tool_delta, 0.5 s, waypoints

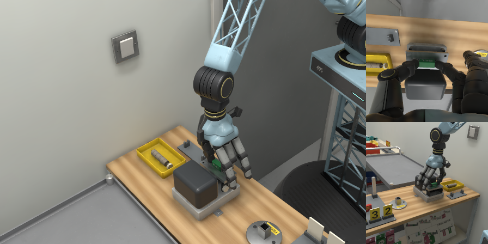R 47 865 926, 2 100 -1, 62 -2 -78, 35, tips 0 -30 176, 30 95 177, 0 28 178, -30 95 176. Camera 975, -4 61 79, 100 7 0

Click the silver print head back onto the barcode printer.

R500500506500500500485t500509498i500500500m500487497r500500500
